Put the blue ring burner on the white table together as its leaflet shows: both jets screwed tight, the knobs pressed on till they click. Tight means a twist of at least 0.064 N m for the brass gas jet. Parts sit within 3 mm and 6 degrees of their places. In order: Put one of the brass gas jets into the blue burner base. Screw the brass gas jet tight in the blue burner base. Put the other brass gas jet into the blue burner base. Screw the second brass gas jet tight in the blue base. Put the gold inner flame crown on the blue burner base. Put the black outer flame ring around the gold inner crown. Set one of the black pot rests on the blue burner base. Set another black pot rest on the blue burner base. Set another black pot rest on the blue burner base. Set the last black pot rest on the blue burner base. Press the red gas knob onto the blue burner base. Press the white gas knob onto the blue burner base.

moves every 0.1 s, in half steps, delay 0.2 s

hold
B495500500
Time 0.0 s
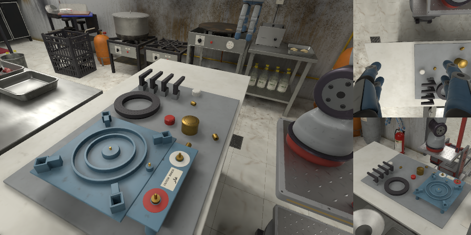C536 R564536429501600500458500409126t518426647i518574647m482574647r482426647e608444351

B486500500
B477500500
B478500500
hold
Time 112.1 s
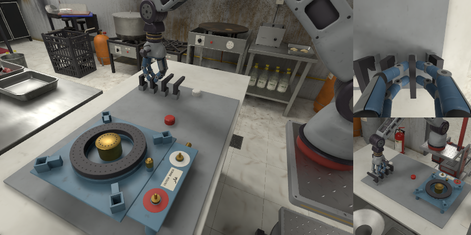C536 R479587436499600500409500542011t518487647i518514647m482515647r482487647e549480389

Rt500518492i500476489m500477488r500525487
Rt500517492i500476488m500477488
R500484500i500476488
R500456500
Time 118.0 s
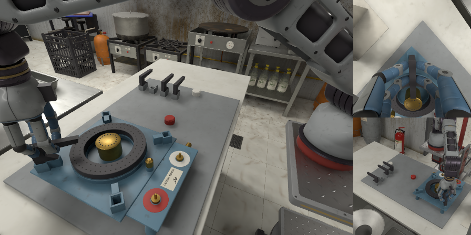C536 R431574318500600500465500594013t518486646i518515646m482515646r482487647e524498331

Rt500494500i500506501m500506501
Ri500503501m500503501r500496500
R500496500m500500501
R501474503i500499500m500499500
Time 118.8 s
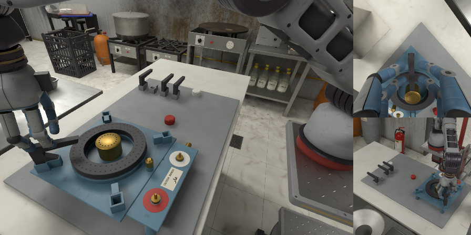C536 R432568319499600500465500594025t518480646i518521647m482521647r482479647e525497332

R534500613500478500500
R538510627500476500500
R539512630500476500500
R539510630500476500500
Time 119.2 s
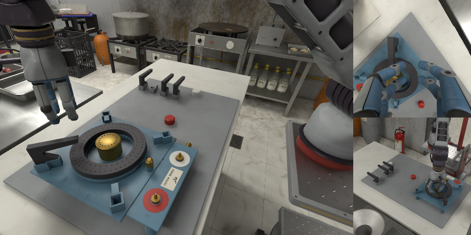C536 R437565339499600500454500589025t518480646i518521647m482520647r482479647e530488340

R537510629502476501500
R537510629503476499500
R540512628503476499500
R539512630500478500500
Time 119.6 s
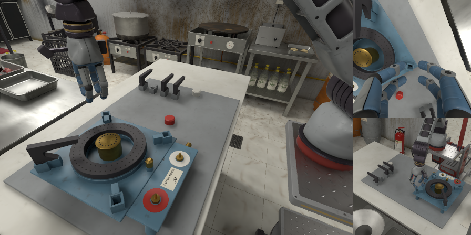C536 R444567365499600500439500580025t518480646i518521647m482520647r482479647e535481353

R540510628500478500500
R537510629500476500500
R538510627502476501500
R537510629502476501500
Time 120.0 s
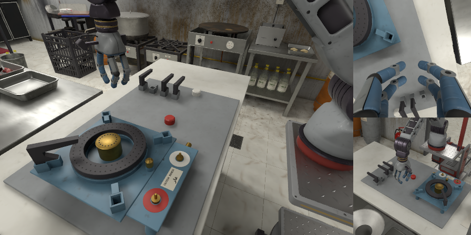C536 R452569391500600500427500569025t518480646i518521647m482520647r482479647e539480365

R539510630503476499500
R539510630503476499500
R538512625500478500500
R534514615500480500500
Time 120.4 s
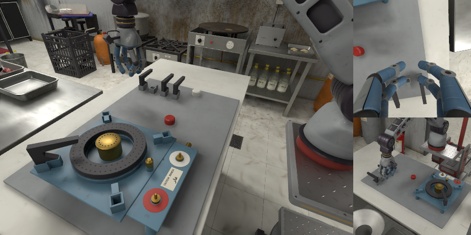C536 R459571418500600500416500555025t518480646i518521647m482520647r482479647e542481377

R527518598502482501500
R517526562502488501500
R510532531
R501524509
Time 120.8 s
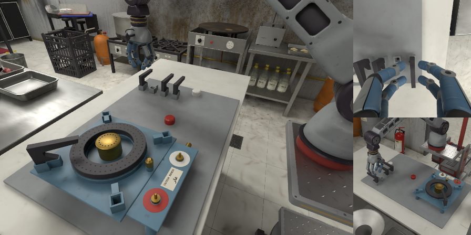C536 R466574440500600500410500543025t518480646i518521647m482520647r482479647e543487390

hold
hold
hold
hold
R503520499
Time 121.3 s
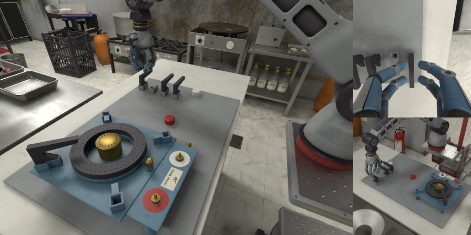C536 R466578442500600500409500542025t518480646i518521647m482520647r482479647e543489392

R503538499t500501500i500498500m500498500r500502500
R502544501t500504500i500495500m500495500r500505500
R500534500
R500520500t500504500i500495500m500495500r500505500
Rt500504500i500495500m500495500r500505500
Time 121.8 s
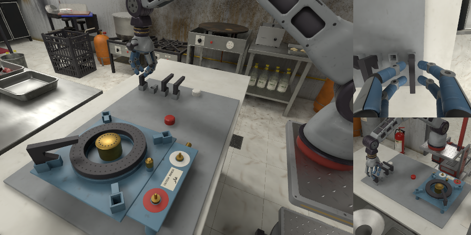C536 R467584442500600500409500542022t518481646i518519647m482519647r482481647e542491393

Rt500504500i500495500m500495500r500505500
Rt500504500i500495500m500495500r500505500
Rt500502499i500496498m500496498r500504498
Rt500508497i500487494m500487494r500514494
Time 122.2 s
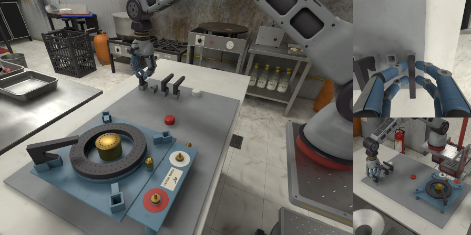C536 R467586442500600500409500542012t518486646i518514647m482514647r482486647e541491393

Rt500514493i500478489m500478489r500522489
Rt500516493i500476488m500476488r500525488
Rt500515493r500524488
R500486500
R500462500
R500434494500498500500
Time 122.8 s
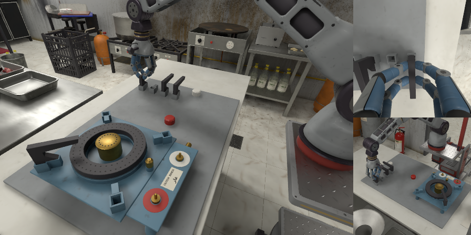C536 R467587442500600500409500542008t518487646i518512646m482512646r482488646e541492393

R500414478500496500500
R500420449500492500500
R503444413500486500500
R502470386501482498500
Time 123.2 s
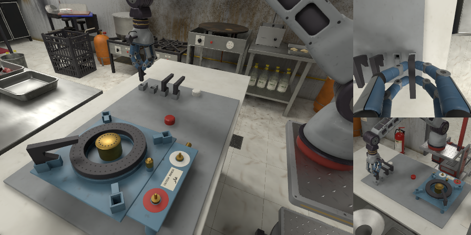C536 R466573439499600500409499541008t518487646i518512646m482512646r482488646e543487391

R503482373501480498500
R502488370500480500500
R504488369498480499500
R502488368498478499500
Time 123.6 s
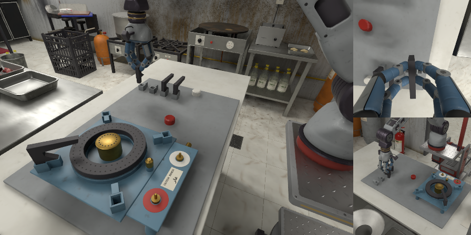C536 R467567416500600501404500529008t518487646i518511646m482512646r482488646e548476378

R502488368498478499500
R503488371500480500500
R503488371500480500500
R502488368498480499500
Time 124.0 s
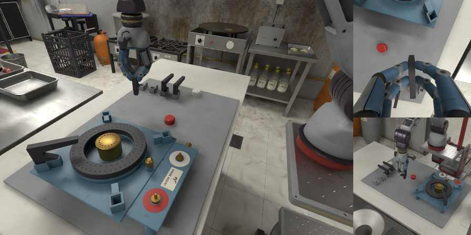C536 R468565389500600500401500514008t518487646i518511646m482512646r482488646e552468365

R502488368498480499500
R502488368498478499500
R503488371500478500500
R503488371498480499500
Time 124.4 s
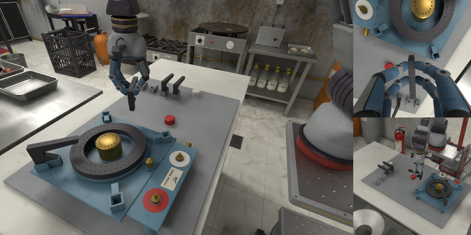C536 R469563363500600501400500500008t518487646i518511646m482512646r482488646e555463353

R504486369498480499500
R502488368498480499500
R502488368500478500500
R503490371500480500500
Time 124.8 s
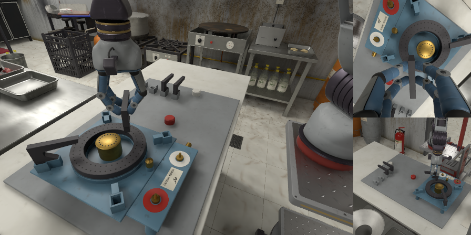C536 R470561336500600500401500485008t518487646i518511646m482512646r482488646e557462343

R503488373498480499500
R502498387498482499500
R502516409498484499500
R501534441500490500500
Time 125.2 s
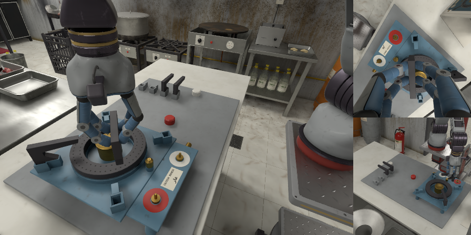C536 R471559310500600500404500471008t518487646i518511646m482512646r482488646e557463332

R500540472
R500532494
R500518500
hold
